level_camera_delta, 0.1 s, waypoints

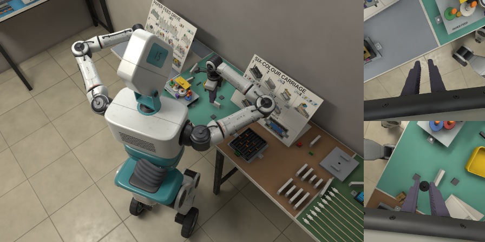R 97 1223 984, 0 100 -1, 41 1 91, 24. L -273 1213 1221, 0 100 0, 39 0 -92, 19. Base. Camera 2150, -5 82 57, 100 6 0

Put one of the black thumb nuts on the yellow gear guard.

R483500519501490501476 L500500500500499499500 B500500500
